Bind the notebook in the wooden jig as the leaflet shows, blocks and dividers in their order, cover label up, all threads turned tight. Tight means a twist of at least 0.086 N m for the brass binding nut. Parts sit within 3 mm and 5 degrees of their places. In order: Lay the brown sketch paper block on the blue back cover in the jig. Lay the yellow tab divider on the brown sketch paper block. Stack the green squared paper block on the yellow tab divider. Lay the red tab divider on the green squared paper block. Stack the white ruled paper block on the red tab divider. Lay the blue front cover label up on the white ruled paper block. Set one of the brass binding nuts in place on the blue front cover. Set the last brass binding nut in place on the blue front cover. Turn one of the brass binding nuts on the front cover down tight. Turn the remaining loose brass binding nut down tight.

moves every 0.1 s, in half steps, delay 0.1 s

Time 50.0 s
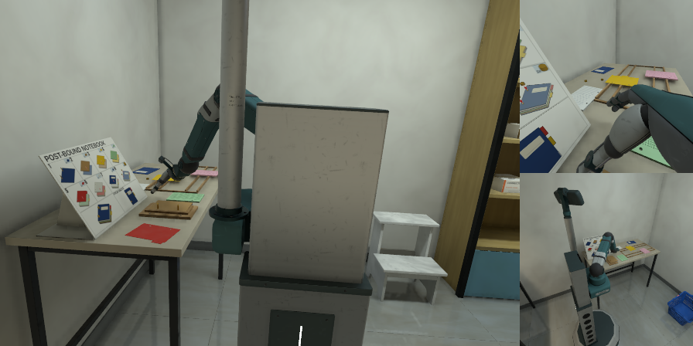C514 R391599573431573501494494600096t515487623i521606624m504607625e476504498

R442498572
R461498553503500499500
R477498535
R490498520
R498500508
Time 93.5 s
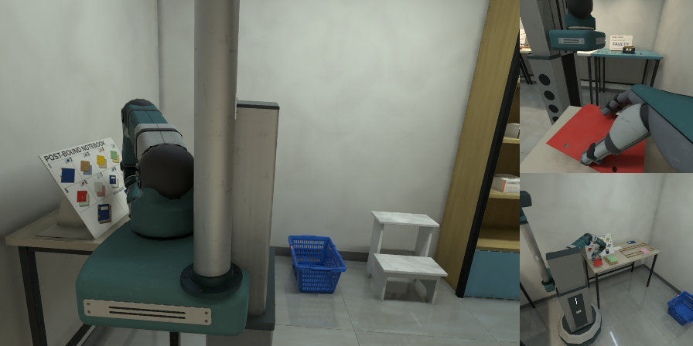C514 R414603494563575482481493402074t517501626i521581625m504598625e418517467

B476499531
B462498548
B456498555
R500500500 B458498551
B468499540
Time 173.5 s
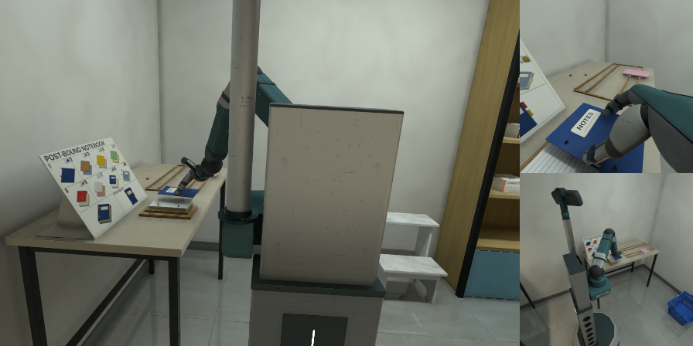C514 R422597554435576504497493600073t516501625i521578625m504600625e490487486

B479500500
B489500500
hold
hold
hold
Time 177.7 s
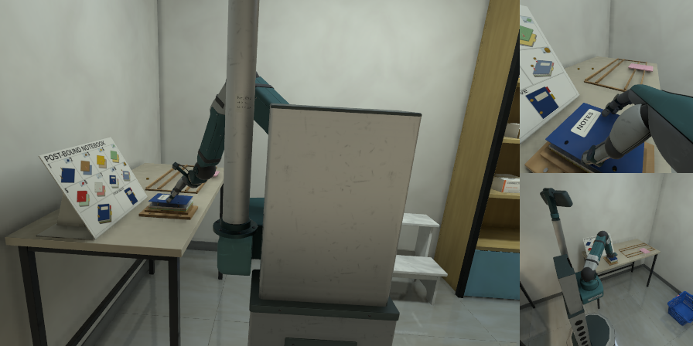C514 R418600545436577502496495600073t516501625i521578625m504600625e488490478

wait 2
R500502500
R500504500
R500506500
R500506500
R502506501
R502506501
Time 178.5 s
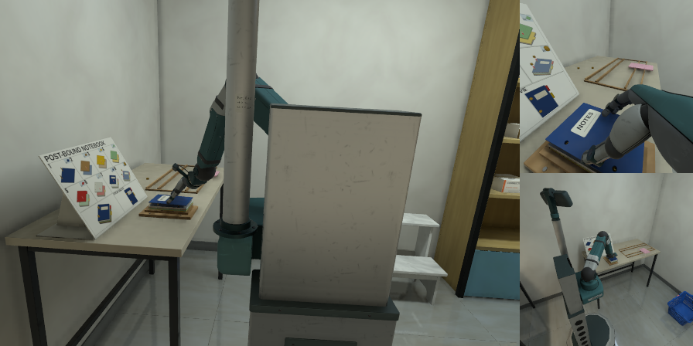C514 R418601545436577502496495600073t516501625i521578625m504600625e487492478

R500506500
R500506500
R500504500
R500504500
R500504500
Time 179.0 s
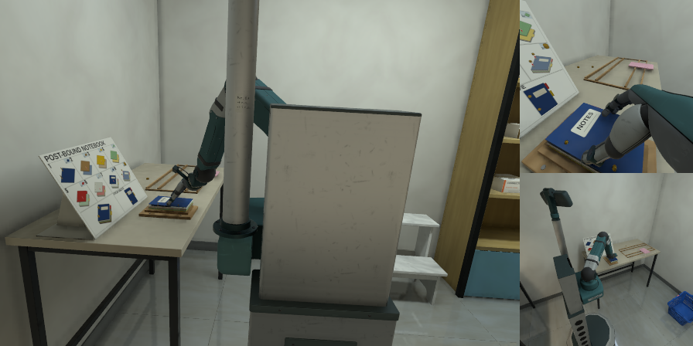C514 R418603545436577502496495600073t516501625i521578625m504600625e487493479

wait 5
R501502498
hold
hold
hold
Rt499508501i500503501m500491500
Rt499499500i500513501m500497500
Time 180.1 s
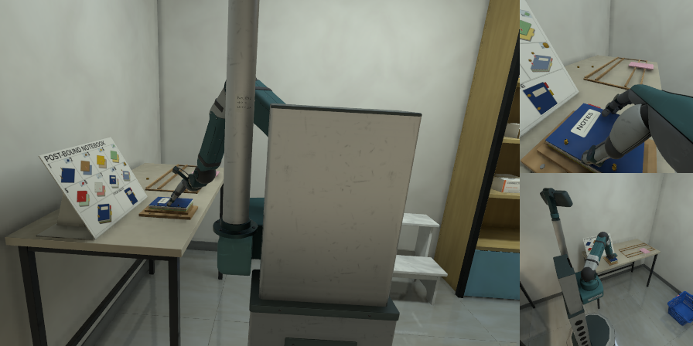C514 R418604545436577502496494600073t516501625i521579625m505600625e487493479

Rt499489498i500520500m499505500
Rt499486497i500521499m499507500
Rt499486497m499509500
Rt500492498i500509498m499507500
Rt500498500m499505500
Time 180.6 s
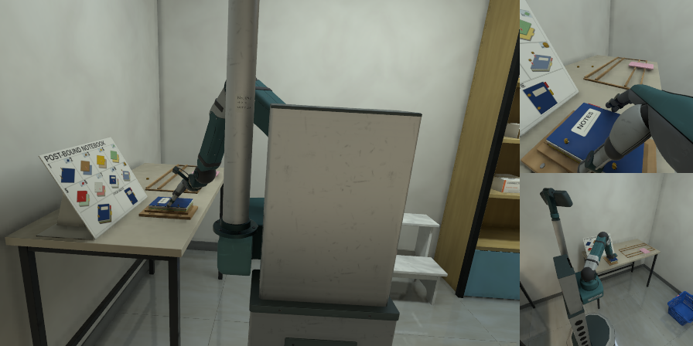C514 R418604545436577502496495600096t515486622i521604625m504608625e487493479

Rm500500499
Rm500498500
R500496500
R500492500
R501488498502500501500
R501486498
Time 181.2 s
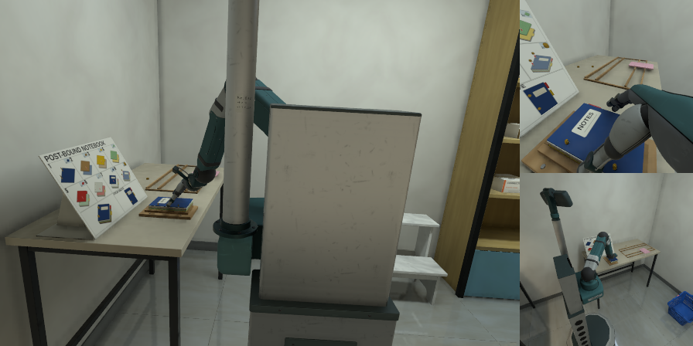C514 R418603545436577502496495600096t515487623i521606624m504607625e487492479

R500484500502500501500
R500486500
R500488500
R500492500
R500494500
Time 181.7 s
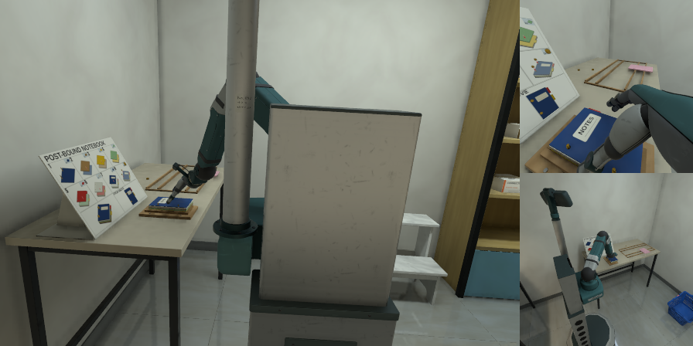C514 R418599545436577502496494600096t515487623i521606624m504607625e488490478

hold
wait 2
Rm500499500
Ri499500500m500482499
Ri496500500m501455487
Rt500501500i495499500m502443464
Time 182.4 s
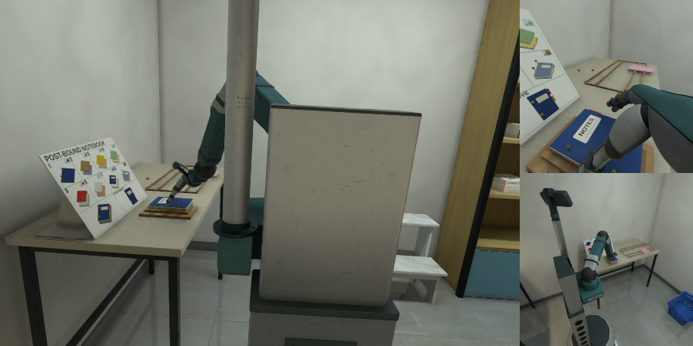C514 R418599545436577502496494600096t515487623i520606624m504597625e488490477

Rm502457453
Rm502480463
Ri499500500
Rm500499494
hold
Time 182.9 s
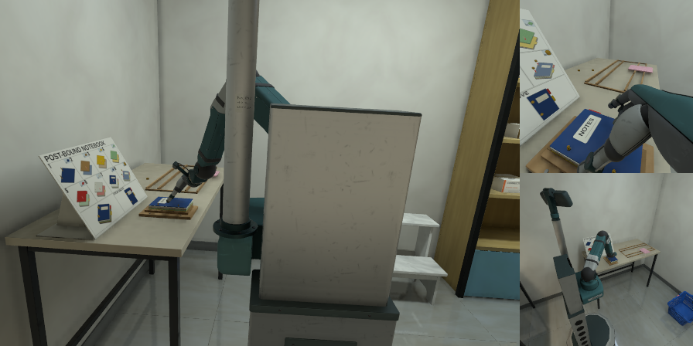C514 R418599545436577502496494600072t515488623i515606624m506544576e488490477

R502500501t500513502i500494502
R502500504503496495500t500517500i500489502
R505502510504492486500t500516496i500488501
R509502520506486476500t500512490i500489498
R513504528510478466500t501512484i500490492
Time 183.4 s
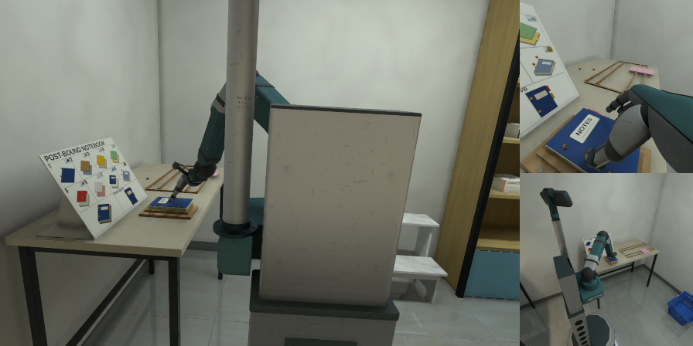C514 R419599547443582502490492599046t515507620i515592625m506544574e488490478

R515506531511470457500t501511487i500487483
R518508535512466453500t501513491i501489484
R520508539511462450500t501511497i501491490
R523510539510460452500t500506499i501490497
R520508535508462458500i501495500
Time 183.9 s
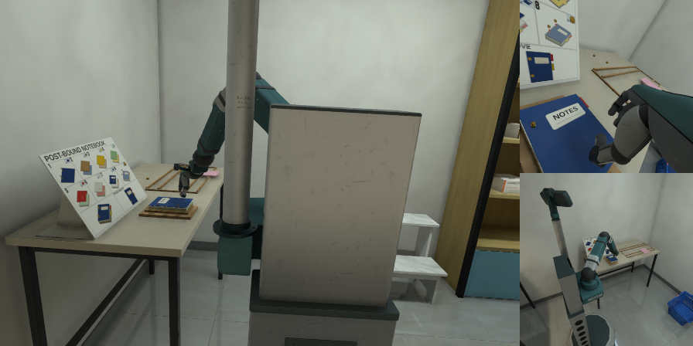C514 R425602556481598499457493590020t517524607i516574608m506544574e490493481

R517508528506468466500t500499500i501495500
R513506520504478476500
R507502514503486485500t500501500
R503500507502492494500t500500499i500498499
R502500501t500503499i500496499m500500498
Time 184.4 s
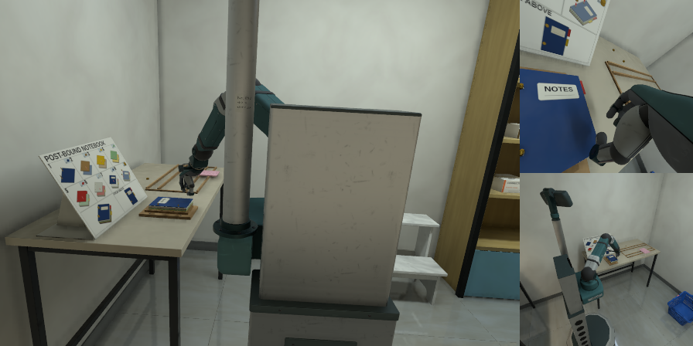C514 R428604561501600500440500580017t517524606i517569608m506544574e490497484

R500500500500500500500t500500499i500498500m501500500
Rt500503499i500497499m500500498
Rt500500501i499502501m500500501
hold
B504500500
Ri500501500 B512500500
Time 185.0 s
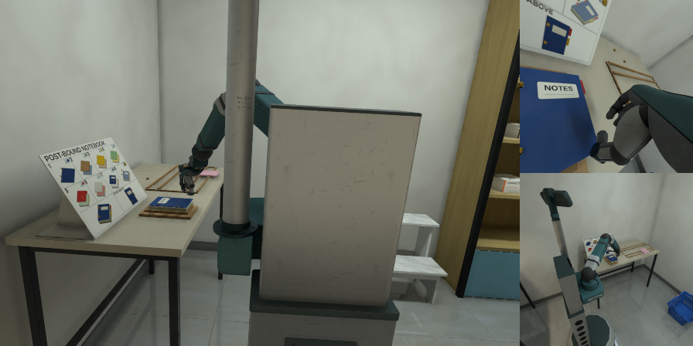C514 R428604561501600500440500580015t517526606i517568608m506544574e490497484

B521500500
B529500500
B536500501
B543500501
B550500501
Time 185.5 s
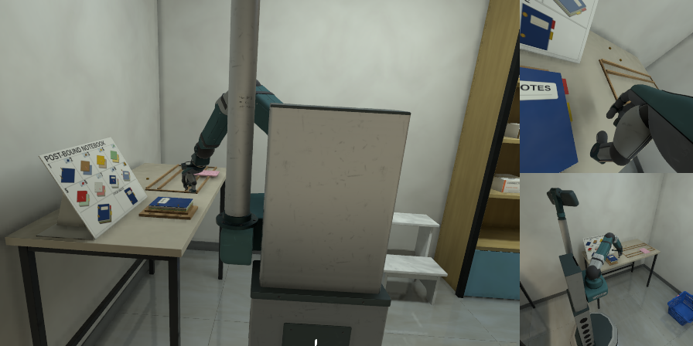C514 R428604574501600501440500580016t517525607i517569608m506544574e490497500

B555500501
B561500501
B565500501
B569500501
B572500501
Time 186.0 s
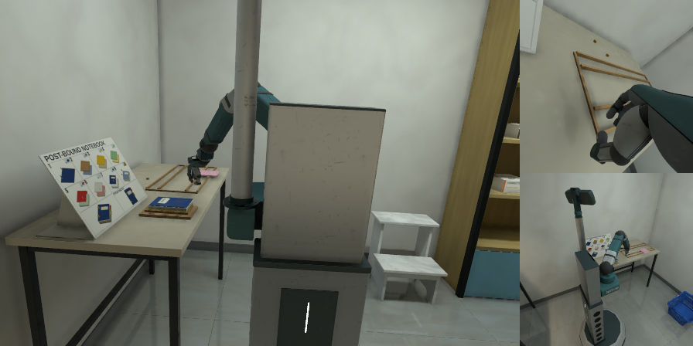C514 R429604605501600501439500580016t517525607i517569608m506544574e490497532

B574500501
B575500501
B574500500
R501498498 B574500500
B572500501
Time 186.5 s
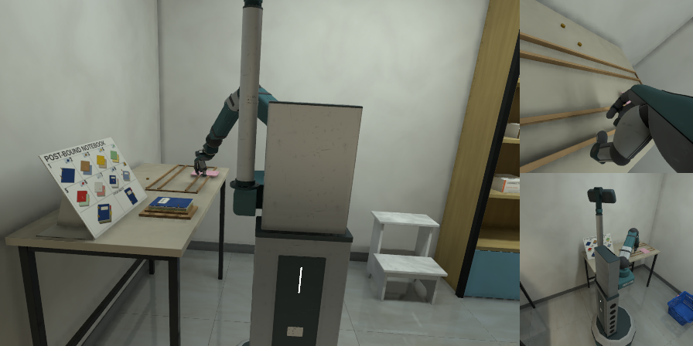C514 R429604643501600501439500579016t517525607i517569608m506544574e491497570

B569500501
B566500501
B561500501
B555500501
B549500500
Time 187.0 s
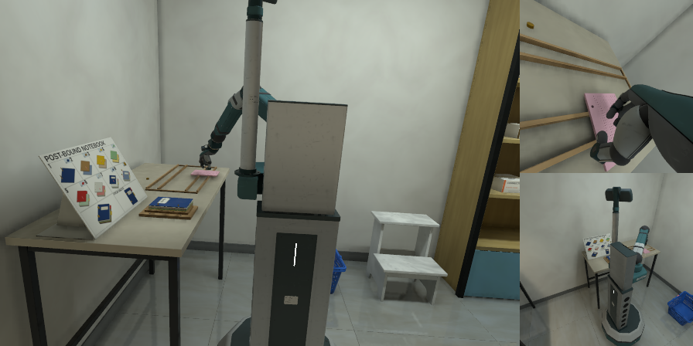C514 R429604677501600500439500579016t517525607i517569608m506544574e491497603

B542500500
B535500501
B528500501
B520500500
B512500500
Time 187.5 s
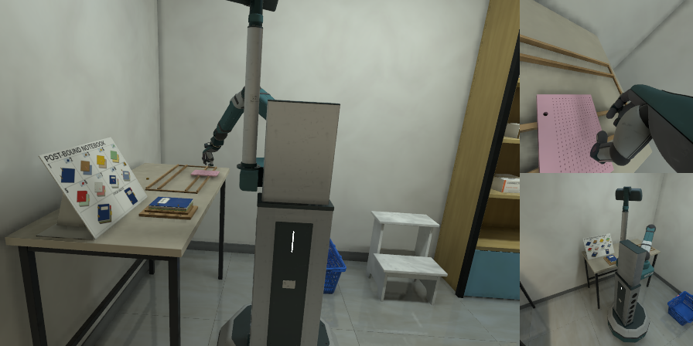C514 R429604696501600500439500579016t517525607i517569608m506544574e491497620

B505500502
B505500509
B510500520
R499502502 B518501534
R499502502 B524501546
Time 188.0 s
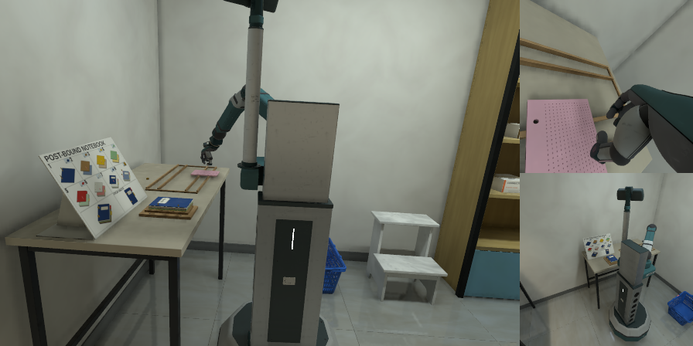C514 R423604696501600501436500577016t517525607i517569608m506544574e487497623

R498500499 B530502556
R498500499 B535502564
R498500499 B539502571
B541503576
B543503581
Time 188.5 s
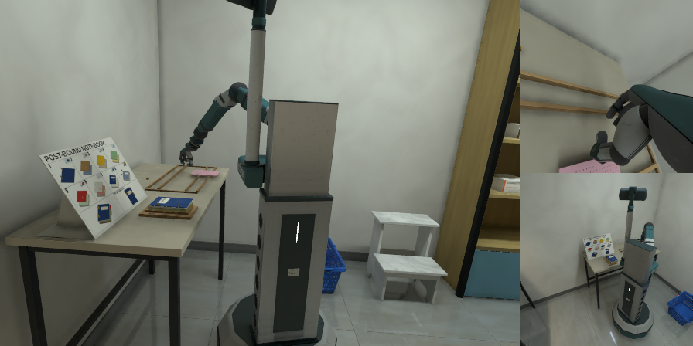C514 R391604685500600500421500561016t517525607i517569608m506544574e468496627

R499500498 B544503581
B543503578
B541503577
B538503571
B534502563
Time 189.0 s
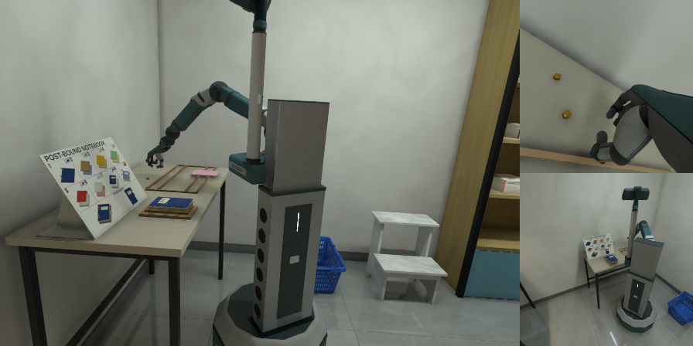C514 R355604659500600501407500536016t517525607i517569608m506544574e446497627

B529502553
B523502543
R502498499 B517501531
R502498501 B510501517
hold
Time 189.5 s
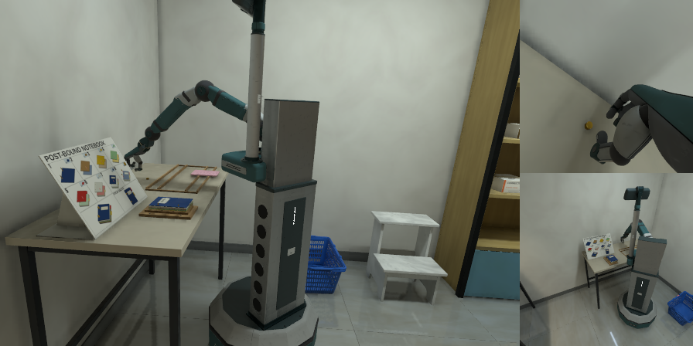C514 R338604641500600501402500520016t517525607i517569608m506544574e435496624

R501500502
hold
hold
R501502504
R502504506500502500500
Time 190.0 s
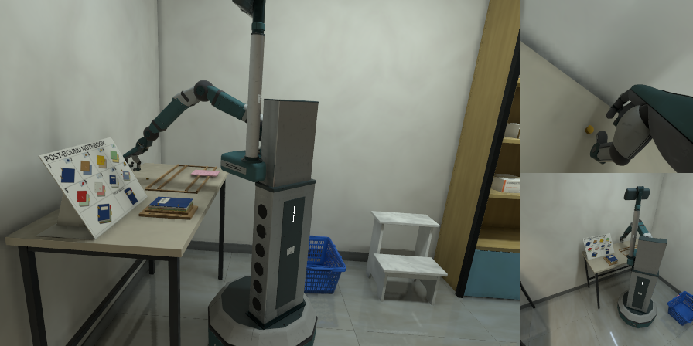C514 R338604641500600501402500520016t517525607i517569608m506544574e434497624

R505510509
R506514515500504500500
R507514517
R505514517500504500500
R504512514
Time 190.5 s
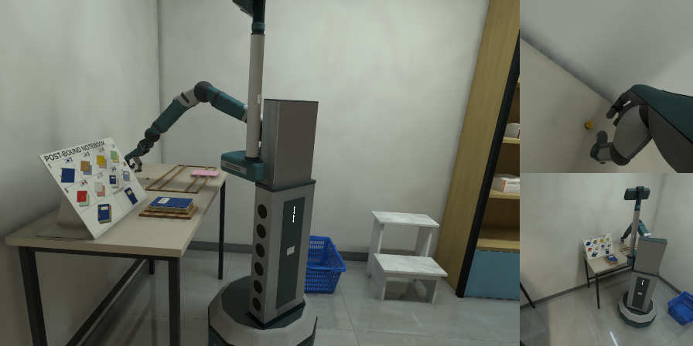C514 R339607644500600501402500522016t517525607i517569608m506544574e434498626

R503508510500502500500
hold
R501500504
hold
hold
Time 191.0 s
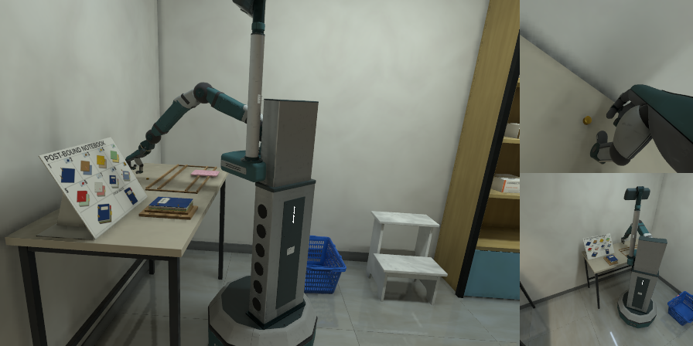C514 R339608646500600500403500523016t517525607i517569608m506544574e434499627

R496506493
R492516488
R487526481500498500500
R486532479500496500500
R489530484
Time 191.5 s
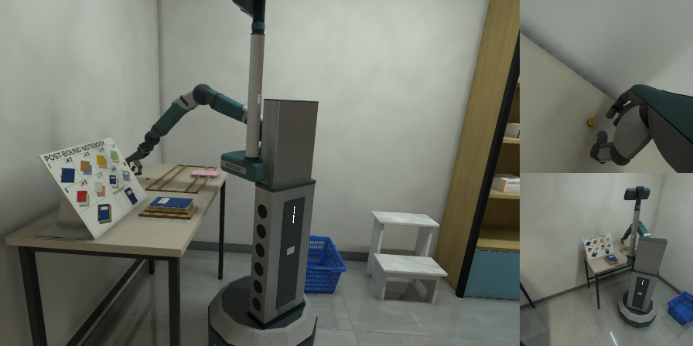C514 R337612643500600500402500522016t517525607i517569608m506544574e432503626

R495526491
R497518497
R499514498
hold
R500502500
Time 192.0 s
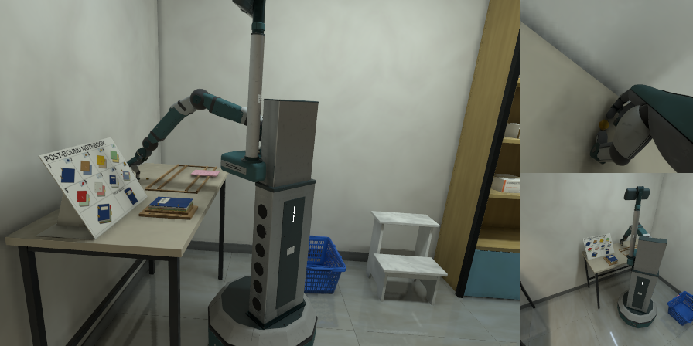C514 R336617641500600500402500521016t517525607i517568608m506544574e430507625

hold
R500500500
hold
hold
Rt501505500i501495500
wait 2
Ri500495500
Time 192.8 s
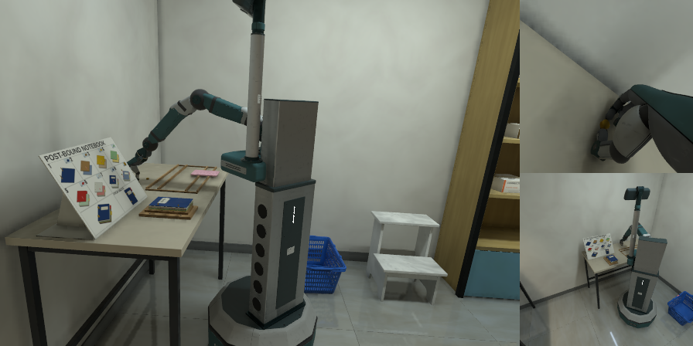C514 R336618641500600500402500521009t518530607i518564608m506544574e430507625

Rt500501500i500495500
Rt499497500i500495500
Ri501495500
Ri501495500
Rt500498500i500495500
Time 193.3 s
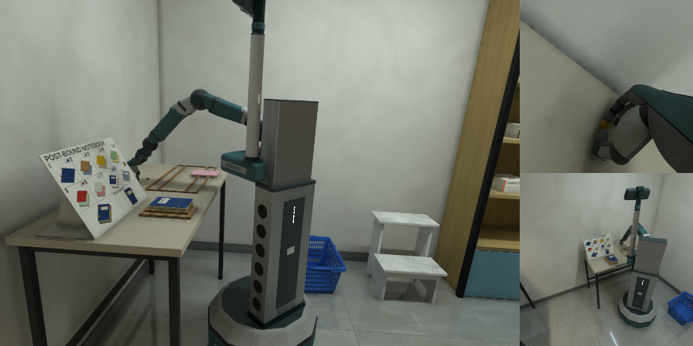C514 R336618641500600500402500521007t517528607i519557608m506544574e430507625

Ri500495500
Rt501501500i500499500
Rt500504499i500499499m500500499
Rt501506498i501497497m500500497
Rt500506498i501495497
